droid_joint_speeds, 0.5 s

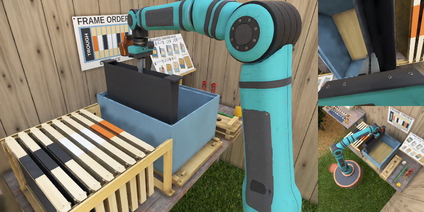R joints 23 10 85 0 85 -15, 702 -276 447, 1 0 -100, 14 99 0, 3. Base. Camera 124 446 716, 50 -75 -44, -83 -55 -1

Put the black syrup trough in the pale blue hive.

[-0.02, 0.05, 0.36, 0.00, -0.40, 0.01, 1.00, 0.000, 0.000, 0.000]
